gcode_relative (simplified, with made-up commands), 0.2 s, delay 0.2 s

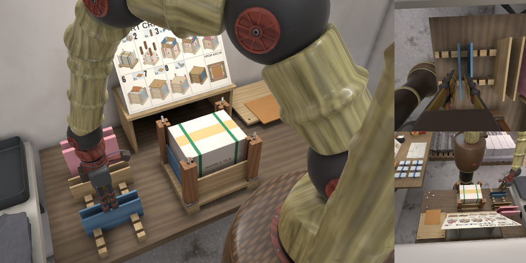R 576 178 128, 0 0 -100, 96 -28 0, 21. Base. Camera -40 346 917, 57 -48 -67, -67 -75 -3

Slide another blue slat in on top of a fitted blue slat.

G91 G1 X-0.2 Y0.4 Z-12.6 A0.0 B0.2 C-0.1 S6.1
